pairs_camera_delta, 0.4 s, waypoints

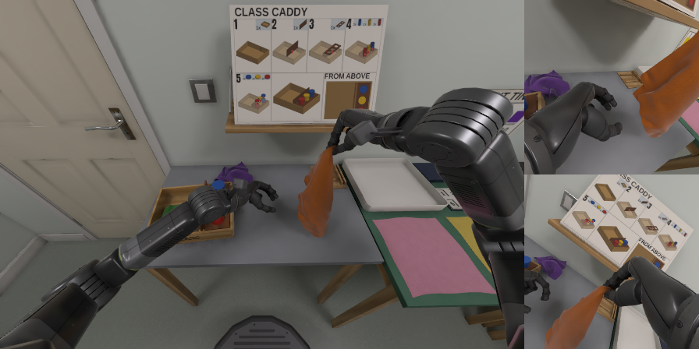R 172 -65 434, -15 42 89, -16 -90 40, 0, tips 14 38 125, 25 48 125, 7 50 126, -10 43 56, -22 42 50. L 33 91 582, 76 51 40, -9 70 -71, 34, tips 15 -22 124, 24 -71 125, 6 -72 126, -10 -40 66, -21 -39 60. Base. Head 0 42. Camera 612, 0 -72 -70

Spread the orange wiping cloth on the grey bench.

R: position x=+0 y=+0 z=+0 thumb thumb_x=+2 thumb_y=+14 thumb_z=-5 index index_x=-2 index_y=-5 index_z=-2 middle middle_x=-1 middle_y=-6 middle_z=-3 ring ring_x=+0 ring_y=+0 ring_z=+0 little little_x=+0 little_y=+0 little_z=+0 | L: position x=+0 y=+0 z=+0 grip=-1 thumb thumb_x=+0 thumb_y=+0 thumb_z=+0 index index_x=+1 index_y=+0 index_z=+0 middle middle_x=+0 middle_y=+0 middle_z=+0 ring ring_x=+0 ring_y=+0 ring_z=+0 little little_x=+0 little_y=+0 little_z=-1
